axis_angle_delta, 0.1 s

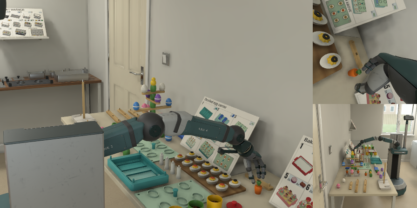R 57 -803 79, -31 -14 -94, 41 -91 0, 44, tips 15 17 124, 21 76 125, 4 76 125. Base. Camera -965 96 745, 88 -38 -27, -39 -92 3

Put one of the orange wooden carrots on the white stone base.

position: 0.8 -0.5 0.4; rotation: -0.37 0.49 0.79 3.5; gripper: 4.5; thumb: 0.0 0.1 0.0; index: 0.0 0.0 0.0; middle: 0.0 0.0 0.0
base: 0.0 0.0 0.0
